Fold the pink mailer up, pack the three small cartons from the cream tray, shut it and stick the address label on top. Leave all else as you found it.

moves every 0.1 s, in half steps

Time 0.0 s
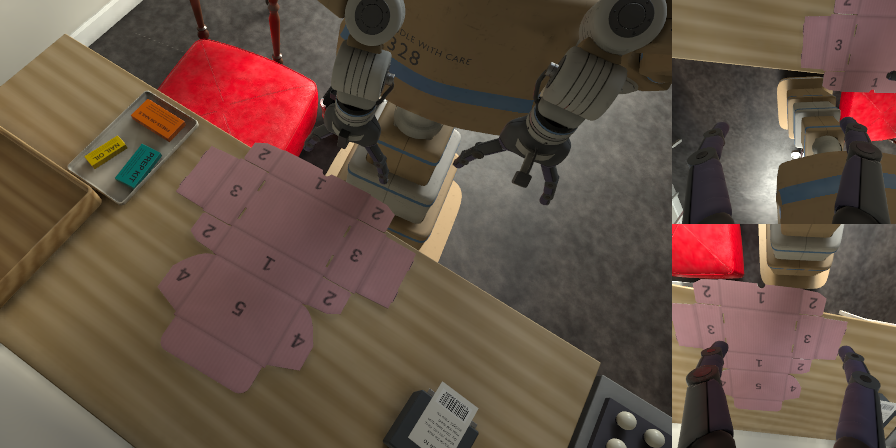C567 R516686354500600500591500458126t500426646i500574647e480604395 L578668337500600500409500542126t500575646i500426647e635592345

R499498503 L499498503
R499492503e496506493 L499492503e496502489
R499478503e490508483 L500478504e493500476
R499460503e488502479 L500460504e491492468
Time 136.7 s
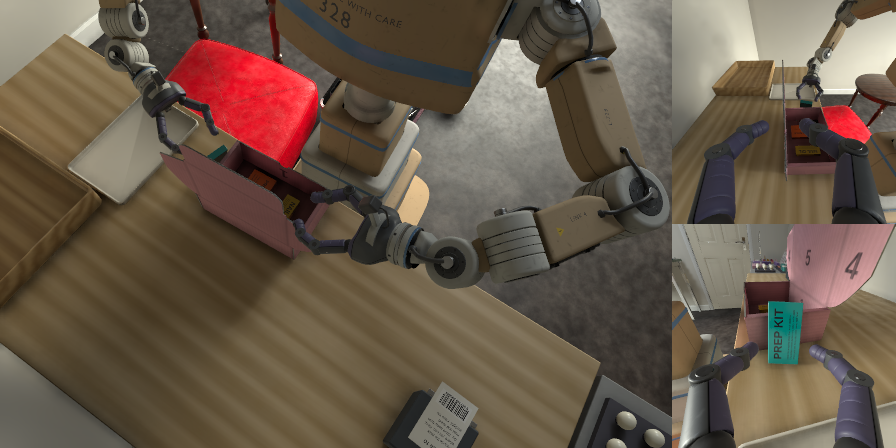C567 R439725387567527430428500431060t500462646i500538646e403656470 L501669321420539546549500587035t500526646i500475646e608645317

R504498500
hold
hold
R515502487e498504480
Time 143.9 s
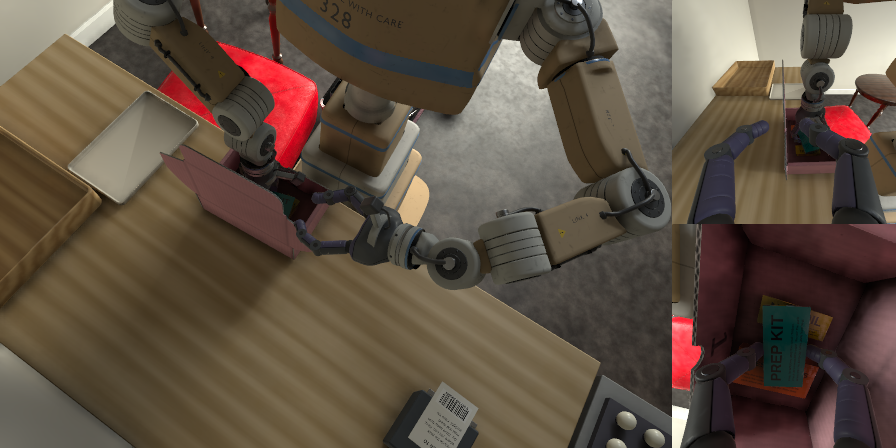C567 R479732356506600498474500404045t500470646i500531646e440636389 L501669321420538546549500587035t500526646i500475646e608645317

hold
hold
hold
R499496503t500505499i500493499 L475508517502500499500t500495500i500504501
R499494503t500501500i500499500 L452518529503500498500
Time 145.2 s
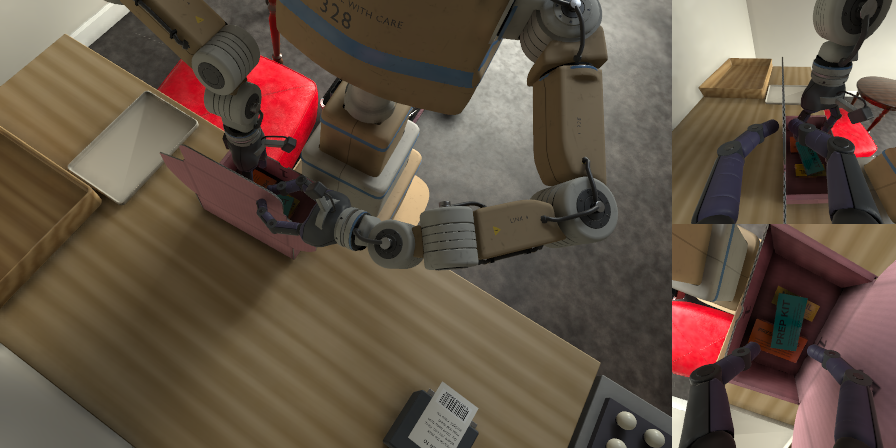C567 R473711359508600495492496400055t500464646i500535646e431620396 L484677330421539547549496587008t500512646i500487647e593651317

R428478552486424496500 Lt500495500i500506500
R427478553486424496500 Lt500495500i500506500
R427478551485424497500 Lt500499500i500503499
R429478550484422500500 L502496503497500502500t500489494i500517491
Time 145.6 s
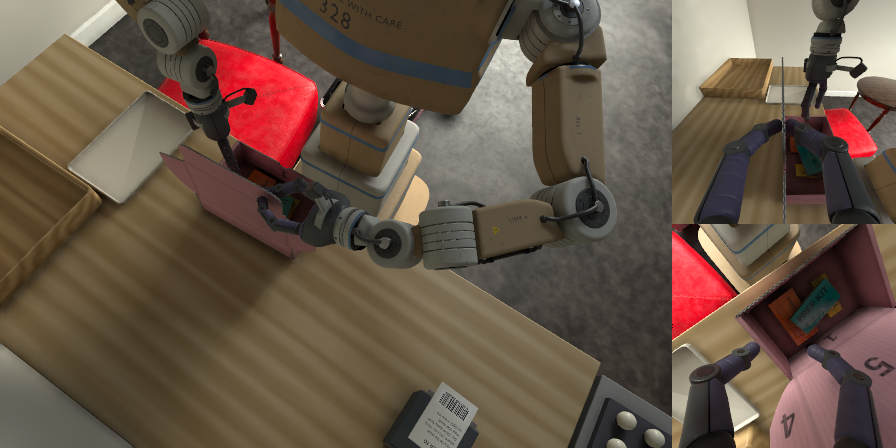C567 R458707369514598490544485412055t500464646i500535646e415617413 L484677330421539547549496587000t500508647i500491648e593651317

R430482547482422501500e448490590 L506498510484500509500t500480488i500531480
R431482544480424502500 L510498517469500518500t500473483i500538472
R432484543480424502500 L517502525451500528500t500475484
R432484539479422503500 L520506530436500537500t500475484e554524510
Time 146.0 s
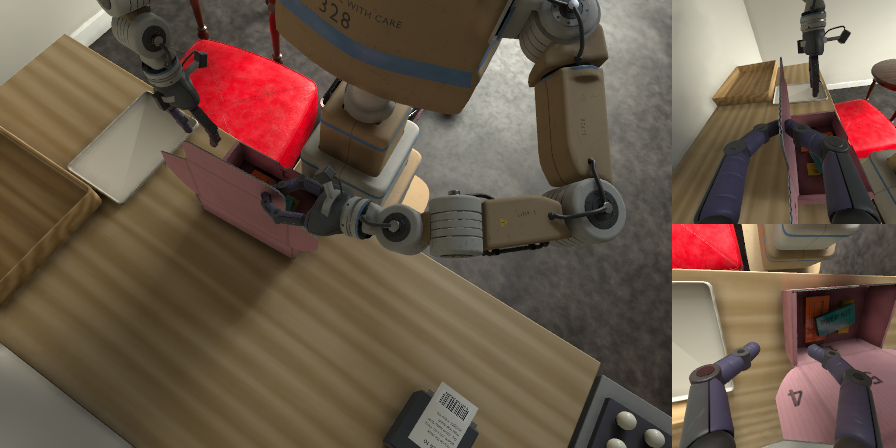C567 R444703378520597486583475450055t500464646i500535646e404616433 L485677333416538539548520585000t500506645i500493646e599654317

R438486533477424504500 L522514534425500543500e560532516
R442486524475424505500 L523522536417500548500
R450488517474426508500 L522530534413500549500
R454490508473426509500 L519538529412500548500
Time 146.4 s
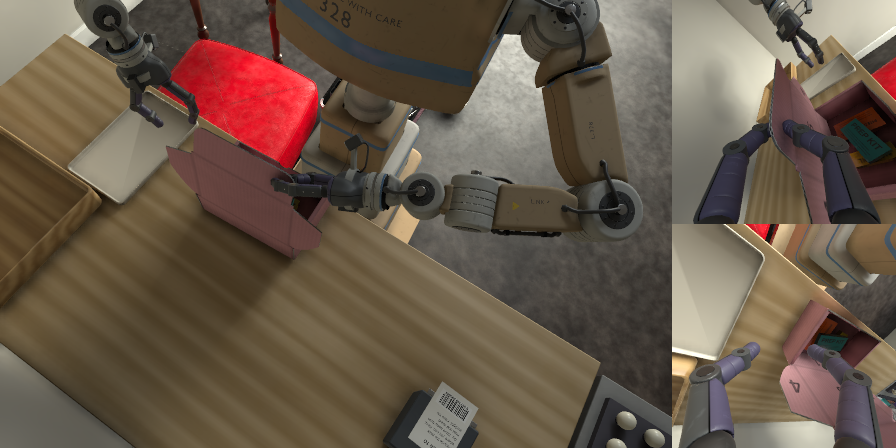C567 R432701384526595481596474503055t500464646i500535646e401618447 L489679340405525520532575558000t500505644i500492646e611662322

R459492500471424510500 L515546522410500549500t500478487
R462494494471426510500 L511552515410498549500e519572549
R466494492469426511500 L508554509409498550500
R468494488469428511500 L505548504409498550500
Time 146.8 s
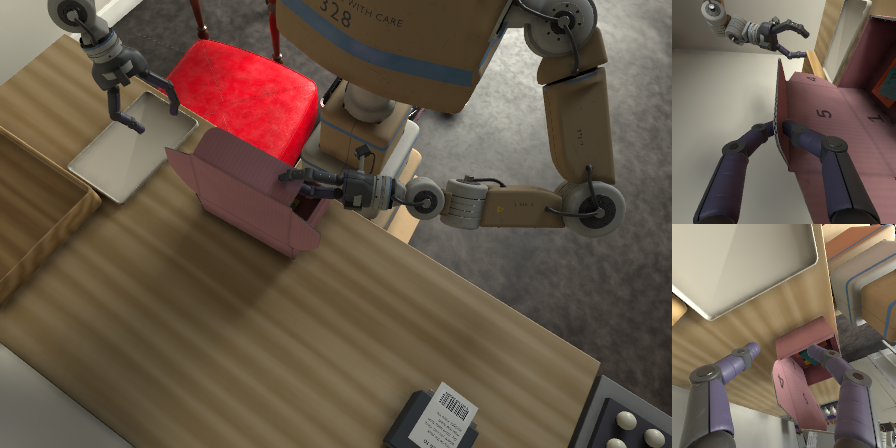C567 R424700383532592477582486555055t500464646i500535646e400620452 L491686343401500512500600501000t500504644i500491646e616676331

R471492485471430510500 L503546501410498549500
R473494474474438508500 L501540497416498546500i500540472
R484496447482458505500 L499536494423500542500
R495496427490480503500 L497528490435500535500
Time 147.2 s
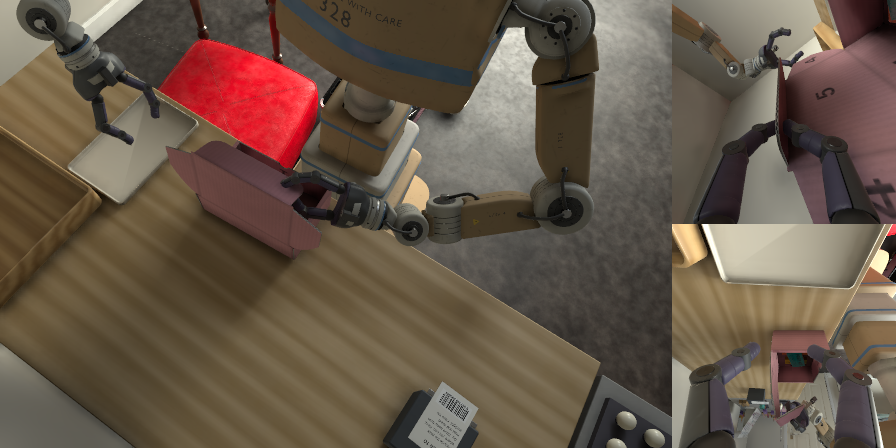C567 R418699376537589476552501585055t500464646i500535646e400620447 L490693343405475519469578446000t500505644i500492646e610685336

R502496443497492502500 L499520489450500526500
R502496476 L501514493464500518500
R502496499498500501500 L502510499482500508500
L503506501
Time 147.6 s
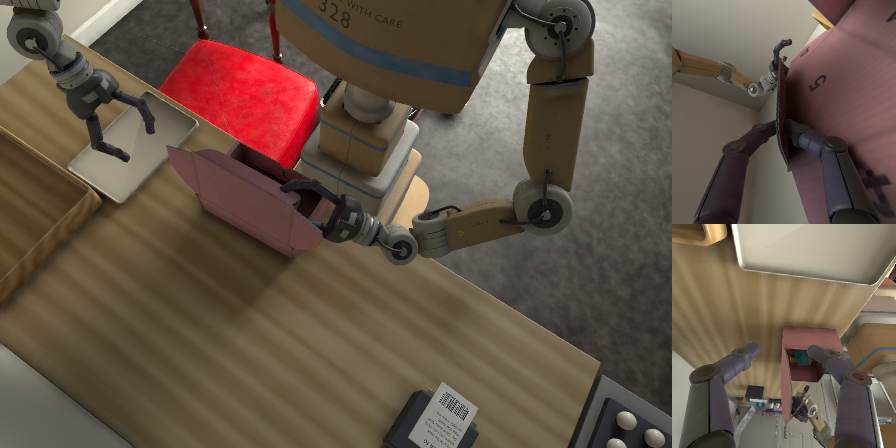C567 R418699369538589476549503587055t500464646i500535646e402619440 L490695341409468527459556428000t500505644i500492646e604687337

hold
L502504499500500500500
hold
hold
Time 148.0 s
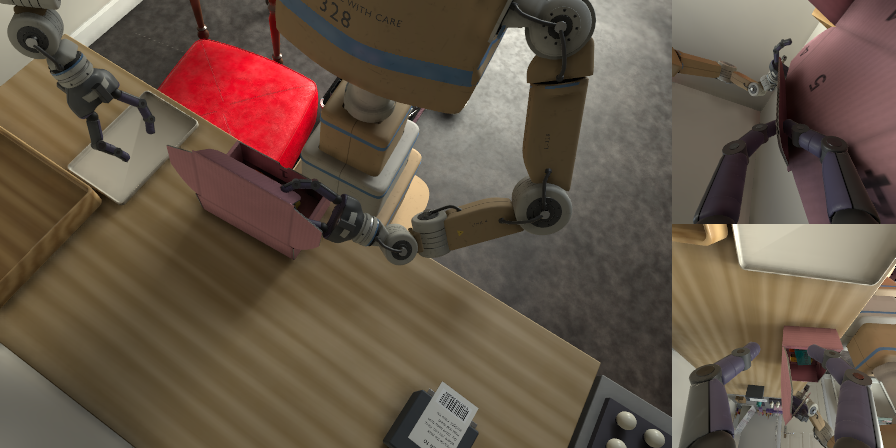C567 R418699369538589475549504587055t500464646i500535646e402619440 L490695341409467526459556428000t500505644i500492646e603687337

hold
hold
R504498502
R505498501
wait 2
Li500540471
hold
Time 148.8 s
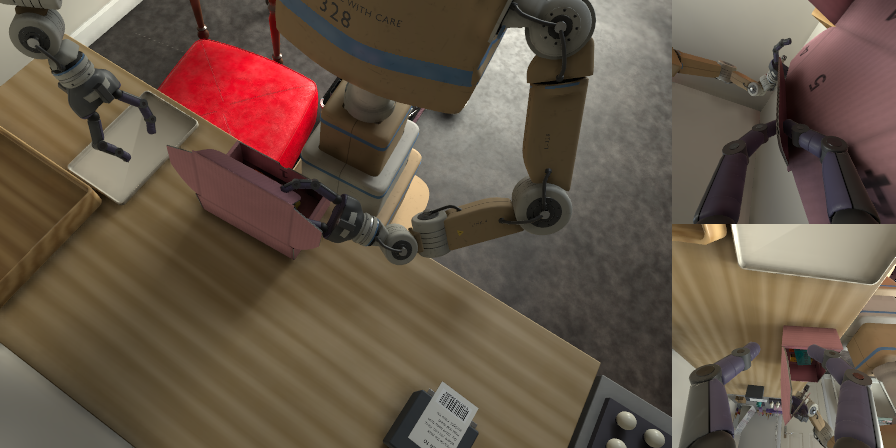C567 R418699369538589475549504587055t500464646i500535646e402619440 L490695341409467526459556428000t500505644i500492646e603687337

Rt500512500i500489500 L504498500509500492500t500488494i500523488
Rt500507499i500490499 L506488503529500481500t500499500i500501500e525486491
Rt500504500i500496500 L510476506550502471500t500502500i500498500
Rt500504500i500495500 L513466506561502465500t500504500i500496500
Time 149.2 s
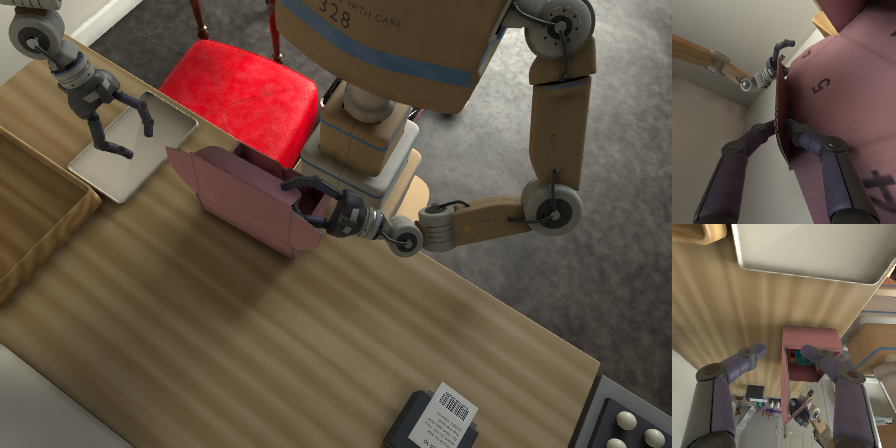C567 R418699369538589475549504587040t500471646i500527646e402619440 L490693342406473521466572440000t500506645i500489647e608685336

Rt500509498i500488497 L514460504564502463500t500511500i500491499
Rt500520494i500472490 L511456499563500464500t500517501i500485499
Rt500504499i500495499 L527464491534504471500i500485499
Rt500496502i500507503 L558482485487514482500i500492500
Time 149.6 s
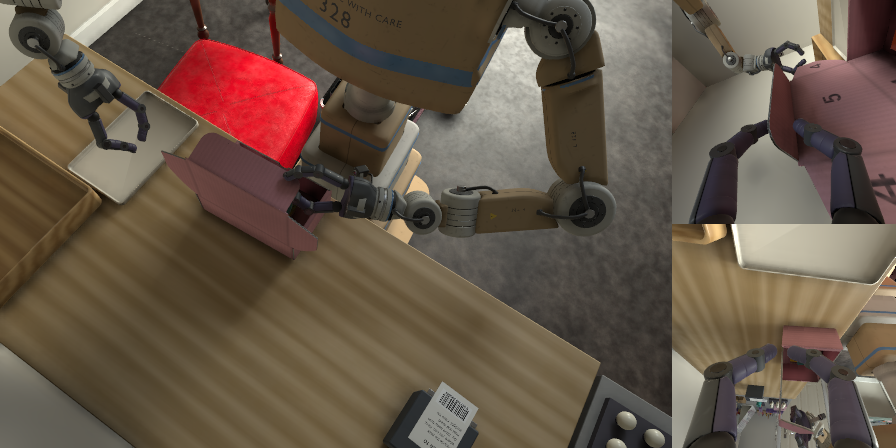C567 R418699369538589475549504587008t500485642i500509641e402619440 L493686341401490514487595473028t500521646i500477646e618678333

L574496476455524489500i500499500
L564500471442530487500t500501500
Rt500498501 L545500465440534484500
L529500463442534480500
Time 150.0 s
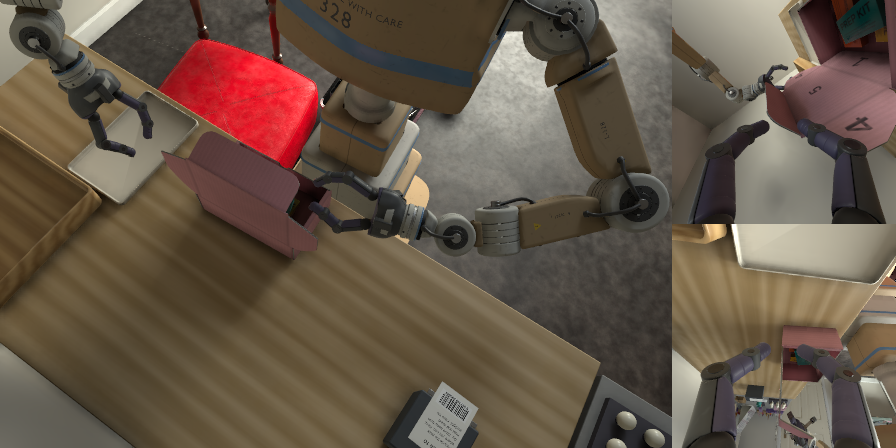C567 R418699369538589475549504587031t500476646i500523646e402619440 L505687336406508532488582444032t500524646i500475646e625663328

L525498458443534477500e475420459
L523498459445532476500
L521498460444532474500
L521498460444532474500
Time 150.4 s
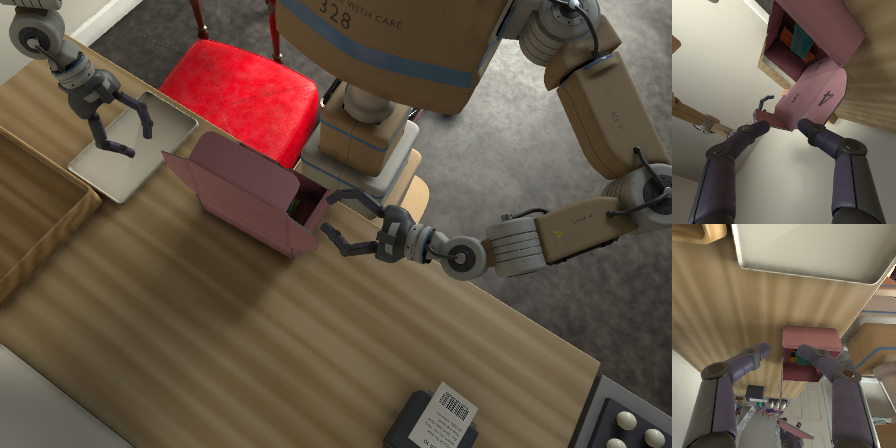C567 R418699369538589475549504587032t500475646i500523646e402619440 L511688327418538543484557419032t500524646i500476646e620647321

L521498460444534474500
L520498463444534474500
R510496497 L514504469444532474500
R524496489 L507516475444530474500
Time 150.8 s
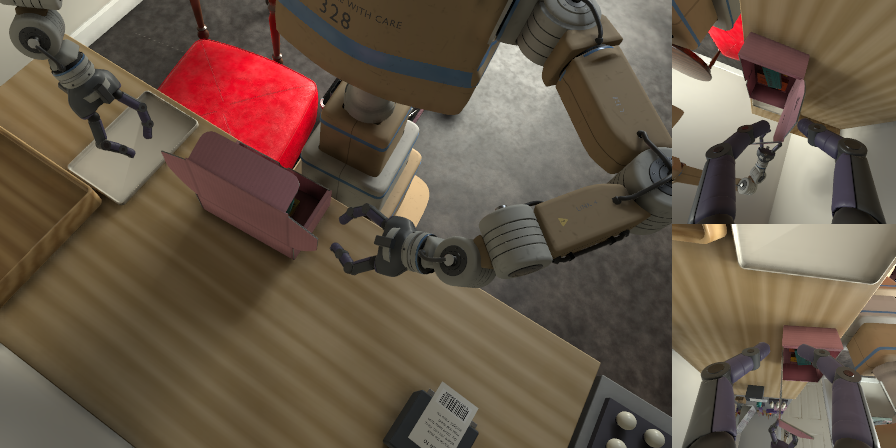C567 R418699369537589475549504587032t500475646i500524646e402619440 L515689320435564541473530409032t500524646i500476646e610632317

R536498482 L493530483445530476500
R539498480 L480542493445532476500
R537498481 L468540504454526480500
R534496483 L457526518472516488500
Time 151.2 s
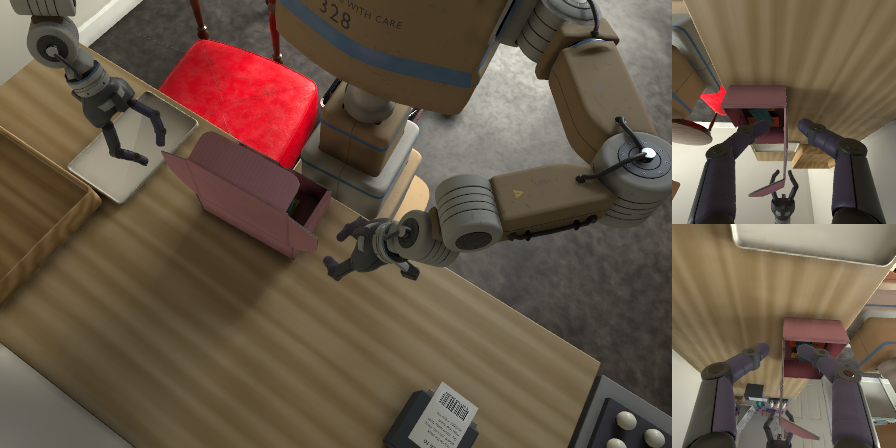C567 R426699364537589475549503587032t500475646i500524646e403619436 L512697316456587522453499412032t500524646i500476646e595624316

R527496487 L464510521488506495500
R515496494 L483502514495502499500
hold
hold
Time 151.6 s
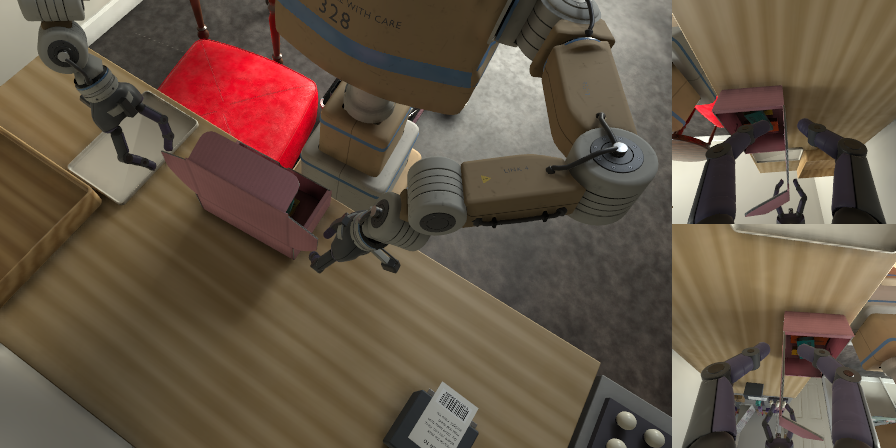C567 R429699362538589475549504587032t500475646i500524646e403620434 L507699319459589518450495413032t500524646i500476646e589624316

hold
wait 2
L504498500
hold
L504498500
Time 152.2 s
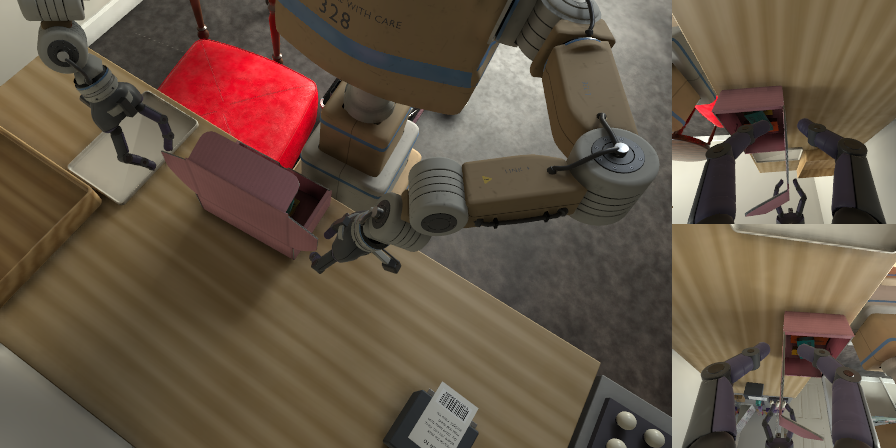C567 R429699362538589475549504587032t500475646i500524646e403620434 L507699319459589518450495413032t500524646i500476646e589624316

hold
hold
R524496489500502500500t500506500i500495500 L483498510503500498500t500495500i500505500
R541496479502504499500 L464498518505500497500e453492506
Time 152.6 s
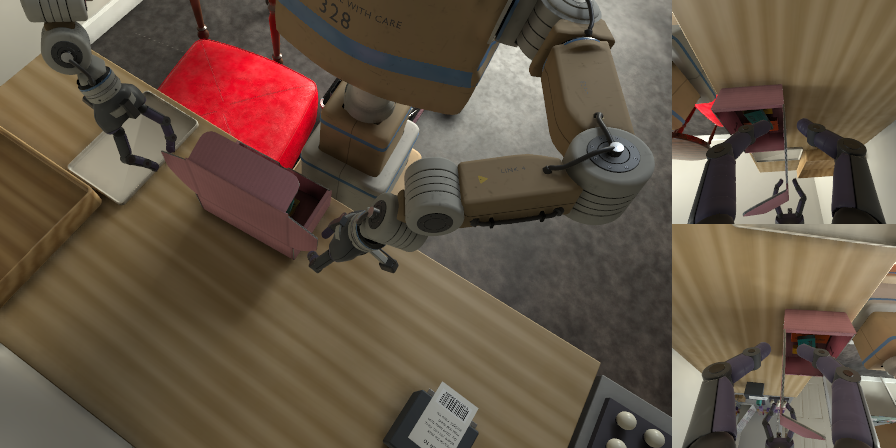C567 R430699362538589475550504587030t500476646i500523647e403620434 L506699319459589519450496413030t500523646i500476646e588624316

R536498482t500506500 L470498517e462492506
Rt500506500i500495500 Lt500495500i500505500e483500503
Rt500506500i500495500 L502496503t500495500i500504500
Rt500506500i500495500 Li500504500
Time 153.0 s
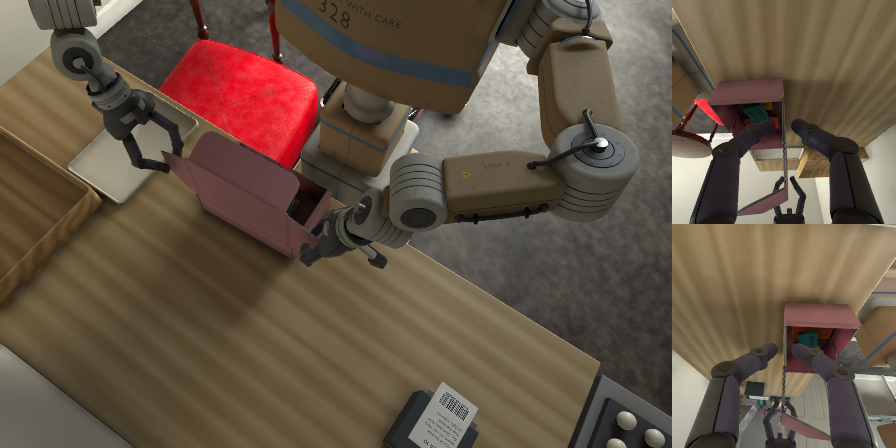C567 R434699359538589475551503586014t500486646i500516647e404619431 L502699321460590520450497413016t500516646i500483646e583623317

Rt500506500i500495500 Lt500495500i500505500
Rt500506500i500495500 Lt500495500
Rt500506500i500495500 Li500505500
Rt500505500i500495500 Lt500495500i500505500
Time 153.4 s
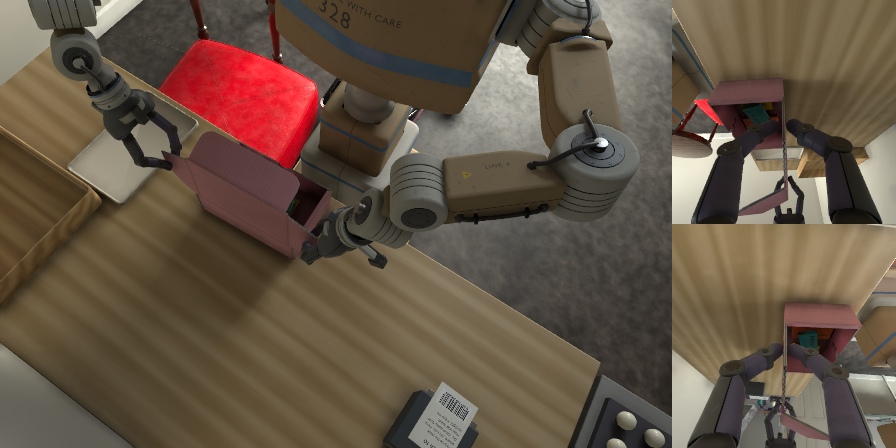C567 R434699359538589475551503586002t500492646i500511647e404620431 L502699321460589520450497413006t500511646i500488646e583623317

Ri500495500 Lt500495500i500505500
R504496502500502500500t500502499i500499499 L503498501500496500500i500505500
R504496502500516500500t500512494i500484492 L504498502500482500500t500496500i500505500
R505498504500532500500t500522487i500470482 L504498507500466500500t500495497i500508496
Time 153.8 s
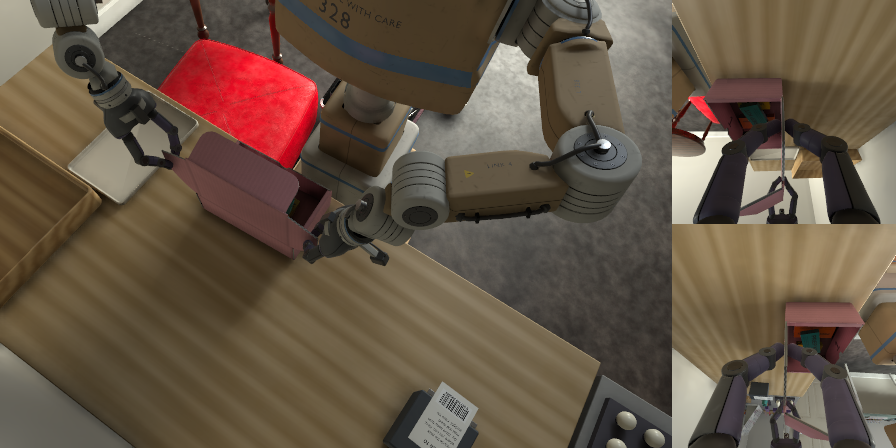C567 R434699359536589473557502582000t500495646i500509646e404620432 L502699321459590517458497409000t500507647i500491647e584623317

R509498508500542500500t500527482i500462473 L506498515500456500500t500485491i500523487
R514496513500546500500 L506498519501452502500t500476484i500535476
R519496517500550500500e494500522 L507498524501448502500t500474483i500536474
R522496518500552500500 L506498527500448500500
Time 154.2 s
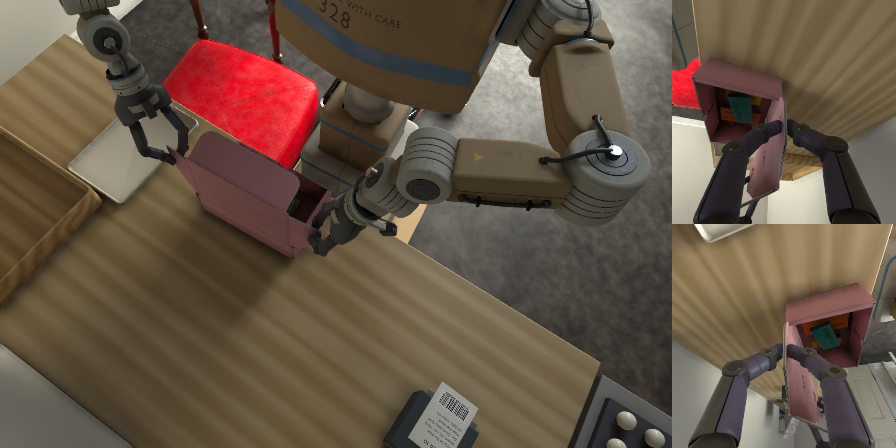C567 R436699362525589463580502559000t500495645i500508645e402621437 L503699324455589502491498400000t500506645i500493645e587625316

R527498519499556498500i500463475 L503498533500444500500
R533498518499558498500 L498496538501442502500i500535476e457486509
R539498517499560498500 L493498541501440502500e437478515
R545496511502558499500 L490498543503442501500e419480523
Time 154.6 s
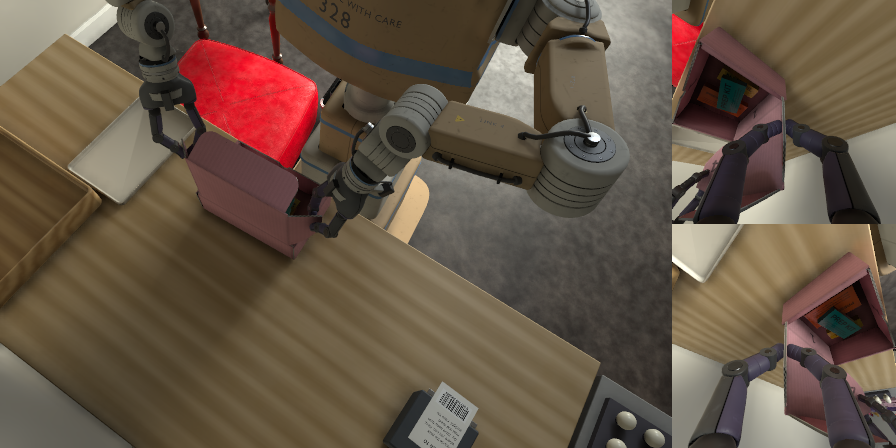C567 R442699365508589455598502521000t500495645i500508645e402620436 L503699331458589484532498405000t500506645i500493645e580622318

R546498504502554499500 L483498539502446499500e409474534
R545496498502550499500 L478496538502450499500e406462545
R543496491503546498500 L473496534503454498500e408450557
R541496488504540500500 L472496527502460496500e422462553
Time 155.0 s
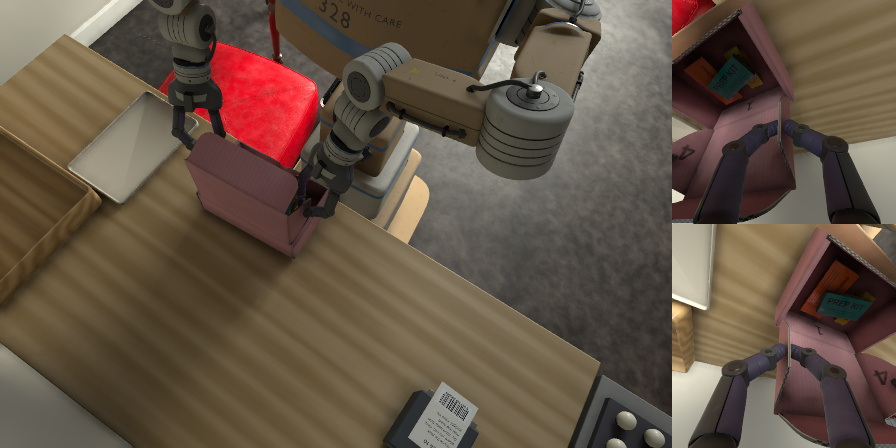C567 R449699364494590457599500487000t500496645i500508646e411614420 L498699337466590472562499422000t500506645i500493645e562615326

R536498486504530500500 L474498519502468496500e440482544
R529496486504522500500 L478498515503476498500e457488534
R517496490502512499500 L485496511e477492520
Le492498507
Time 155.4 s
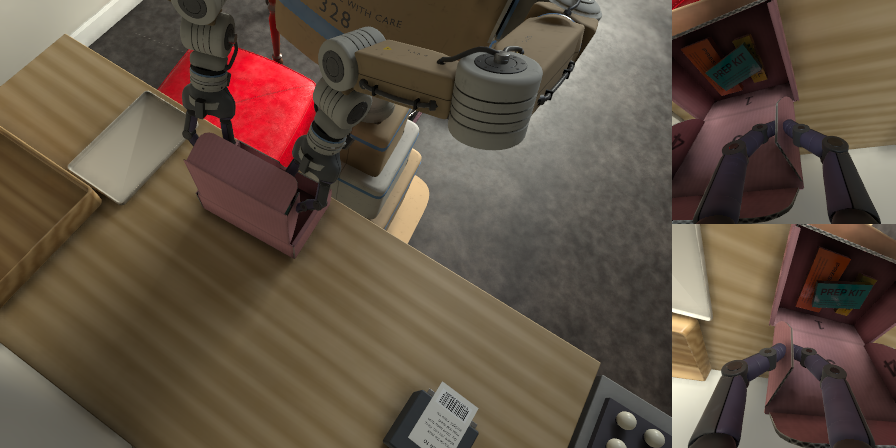C567 R453699362488591460596501472000t500495645i500509646e419610410 L495699339472591469573499432000t500506645i500492646e553611333

R509498500 Lt500475485i500536475
L499498505500502500500
hold
hold
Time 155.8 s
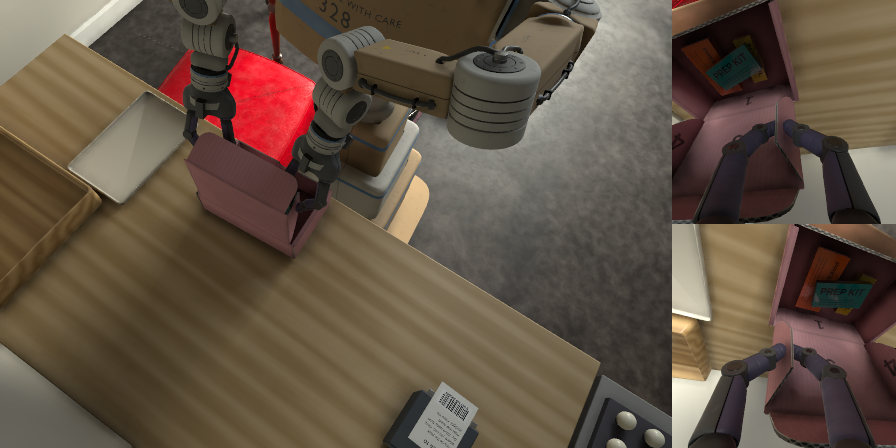C567 R453699362488591460596501472000t500495645i500509646e420610410 L495699339472591469574499432000t500506645i500492646e552611333

R503496505500492500500t500520489i500470482 L503496505500508500500t500481489i500529482
R499496510500484500500t500507497i500489495 L510496506501514502500t500493497i500511495
R491496512497474499500t500499500i500501500 L516496500499524503500t500501500i500499500
R485498513497466499500t500497500i500503500 L521498493498532504500t500503500i500497500
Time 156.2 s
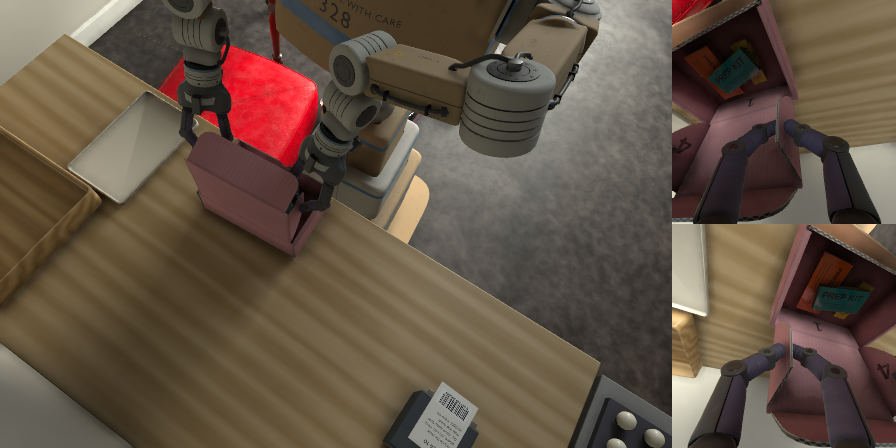C567 R451699364493590457599500484000t500493646i500510647e415611414 L497699339468590472565500424000t500508645i500491646e556611331

R478498510497462502500t500495500i500505500 L523498484497538502500t500505500i500495500
R474498508497462502500t500481500i500517500 L523498480498540501500t500518500i500483500
R472496504498460501500t500468499i500528500 L521496476499540503500t500528500i500472500
R471492502500462500500t500460498i500535500 L520492475499538503500t500545497i500464500
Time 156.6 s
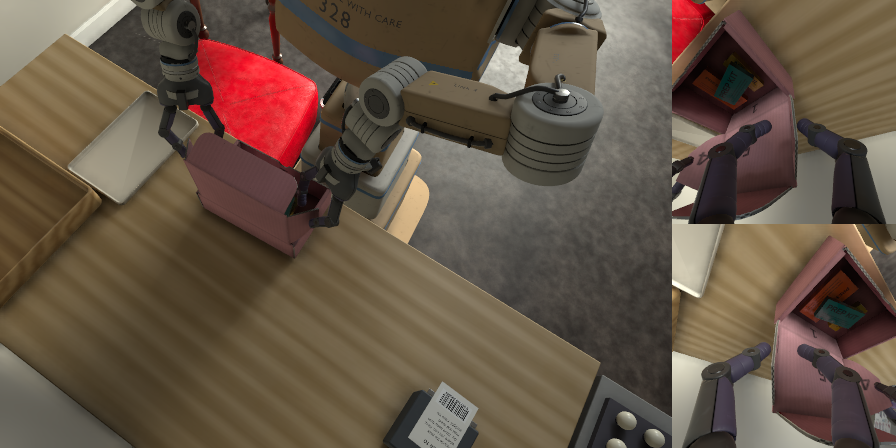C567 R446699365505589456599500511043t500470646i500529647e406617428 L501699334459589481543500409040t500529646i500472647e569613323

R473476501499472498500t500467499i500531500 L520478475501528502500t500533499i500468500e564496480
R473462506500484496500t500482500 L522462478505516501500t500519500
R475450509502500492500 L523450484508500502500t500504502
R477448513505514488500t500499501i500503499e497478536 L525448488513486502500
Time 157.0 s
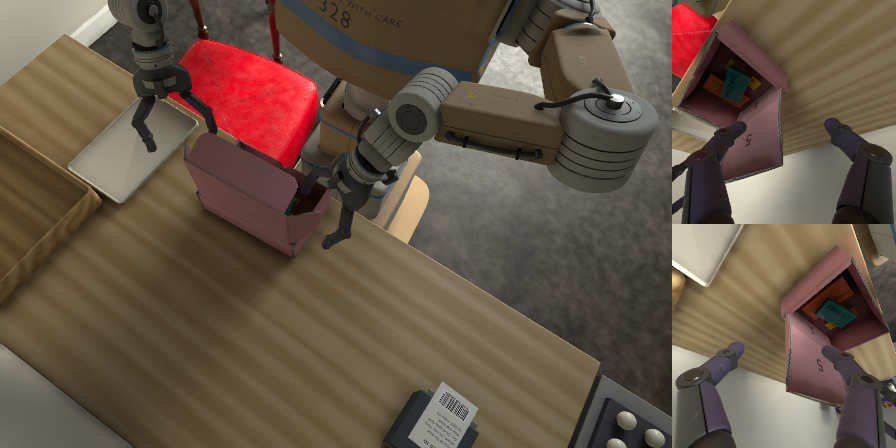C567 R440691366512589457598496519092t500445645i500554647e402617439 L505691330457589487536504407092t500555646i500447647e581611320

R477454508509530483500 L522456483521470500500
R476466502516542479500 L516466479527458499500t500499500
R475476493525550474500 L510476473533450493500
R477484488530552472500 L506484474538448490500
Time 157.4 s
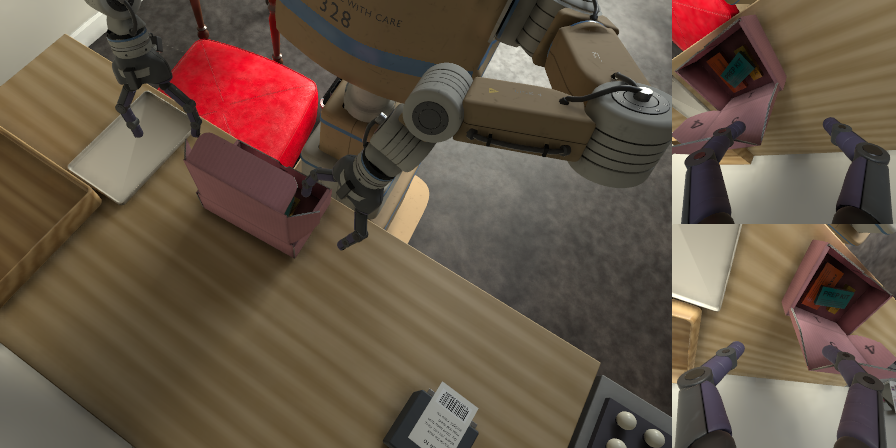C567 R435685366515592464597479487092t500445646i500554646e403614441 L507685326462592494562520424091t500554646i500446647e586608321

R479490484533554470500 L503492473546446488500
R483496482535550469500 L499496473548448487500
R486500480537548468500 L492500474546452488500
R490502478534548467500 L487502477545452490500
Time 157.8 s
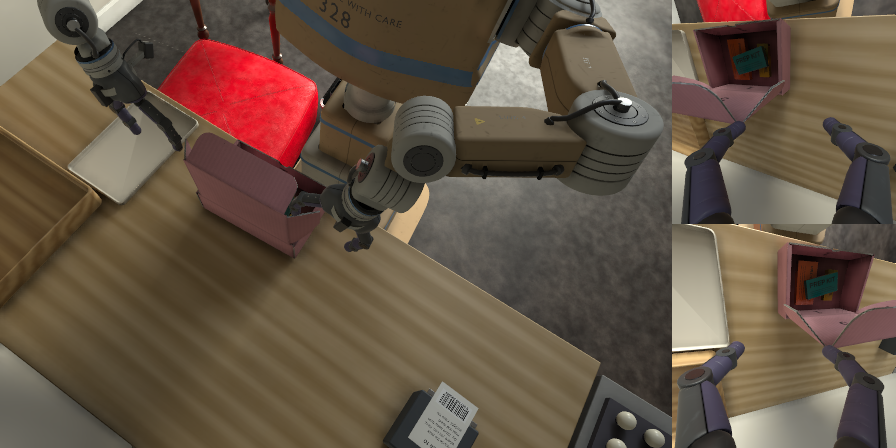C567 R431685363527594481578467447092t500445646i500554646e406613432 L506685321470594513586533461091t500554646i500446647e582611320

R496506477526546473500 L484504484537454493500
R502506476519544480500 L482506489527456494500
R512510477514538488500 L477512497518462495500
R521514481511532491500 L475514505513468495500
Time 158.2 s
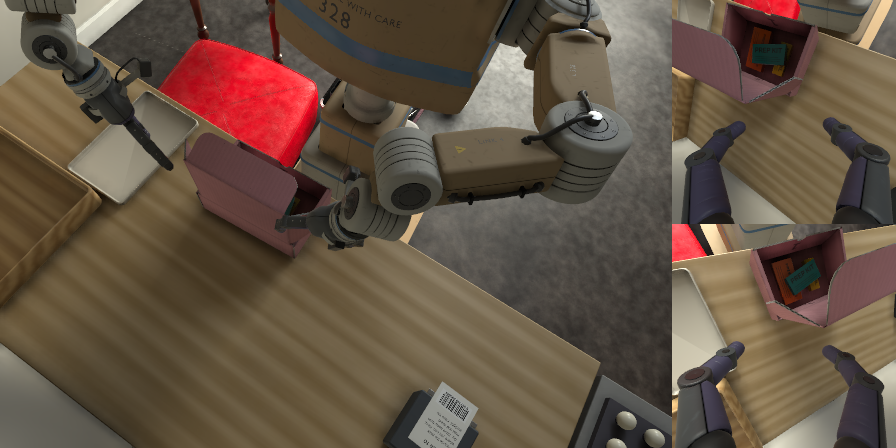C567 R432687358535592485555466423092t500445646i500554646e408616424 L502687319469593522594533494091t500554646i500446647e577616320

R529516481509526495500e510510473 L471516514510474497500e469514506
R530516483509518492500 L470518517510482497500
R529518481518504478500 L473520513529496498500
R525518479523494464500 L474520508544506500500
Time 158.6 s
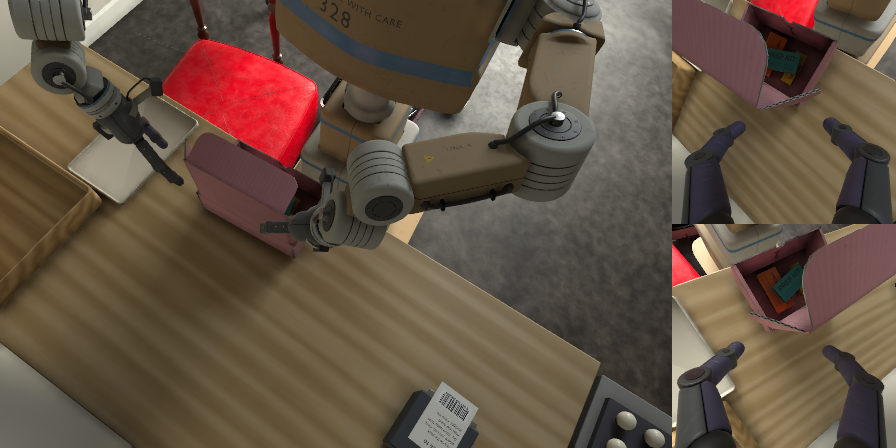C567 R438691354544589491544470415092t500445646i500554646e411618417 L495691322470589533595530507091t500554646i500446647e569620321

R519512480515492471500 L477512504534506504500
R515504489 L487504505
R511498503501500497500
L504496507500500500500
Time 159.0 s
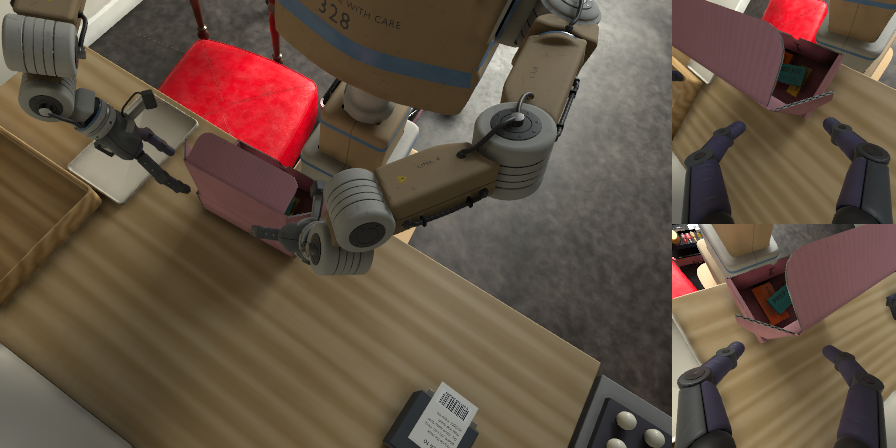C567 R440693352553585497543470415092t500445646i500554646e417621409 L492693322469585543595530509091t500554646i500446647e561623324

hold
hold
L504500502
R504498502
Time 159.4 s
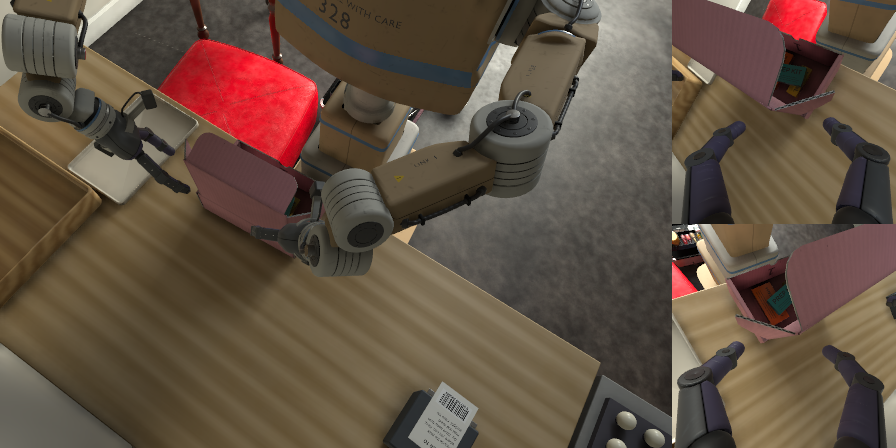C567 R440693352553585497543470415092t500445646i500554646e417621408 L492693322470585543595530509091t500554646i500446647e560623325

R513498506 L502498515
R530498513501500502500 L497498532499500498500
R539498517 L493498541
R536496514 L493498536
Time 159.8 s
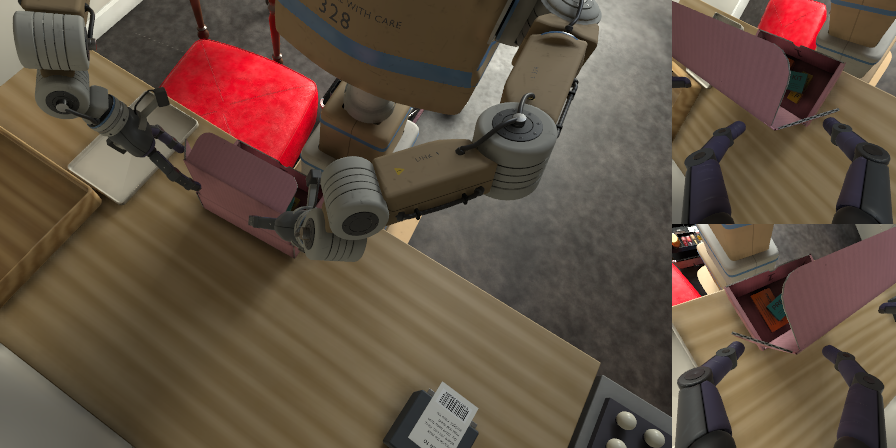C567 R445693353552585497543471414092t500445646i500554646e415622410 L491693328470585543595529508091t500554646i500446647e561623324

R530498508 L494498529
R532500507 L494500529501500502500
R534502508499502498500t500501500 L491502533
R535500505495506496500 L491502533500496504500
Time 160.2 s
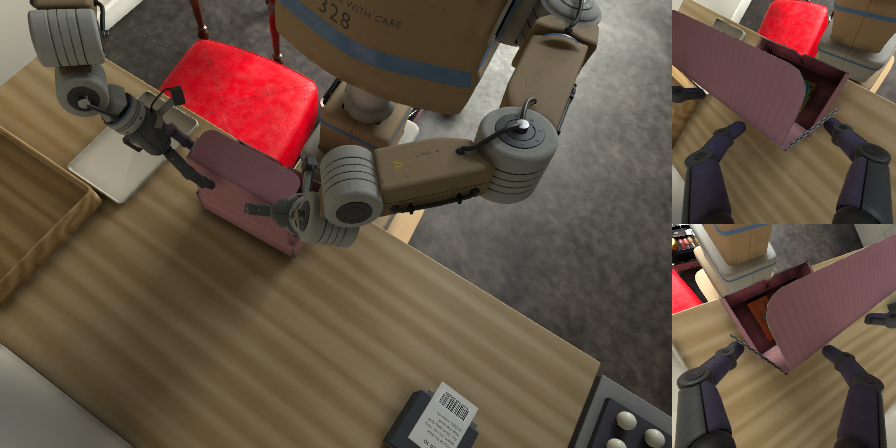C567 R451694354553585496542470414093t500444646i500554646e413623412 L488694333470585543595529509092t500555646i500446647e562625324

R534502508491506496500 L491502533500494509500
R534504511488502495500 L494504533498496513500
R534506515486498496500 L499508535496502516500
R531508519482494497500t500502500 L504510535494506517500
